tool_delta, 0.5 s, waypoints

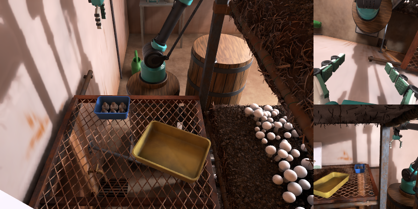R -302 549 1211, 0 100 0, -1 0 -100, 116. Camera 1714, 0 70 72, 100 0 0

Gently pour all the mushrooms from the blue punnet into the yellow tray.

R522550510500501462473
